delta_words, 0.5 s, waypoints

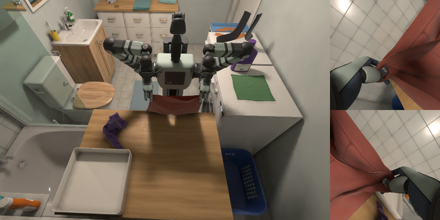R -86 694 587, 0 98 -19, 7 -19 -98, 0, tips 19 57 94, 18 70 108, 4 31 101, -11 56 102. L 207 688 578, -3 98 -19, 13 20 97, 0, tips 20 -58 94, 16 -69 108, 5 -29 99, -10 -56 103. Base. Camera 1821, 0 81 58, 100 0 0

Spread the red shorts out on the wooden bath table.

R left 1 down 37 near 42 tipaway 2 open 1t499514487i499486499m501494495r500500500 L left 1 down 37 near 42 tipaway 2t499487488i500514499m500502498r500500500 B500500500
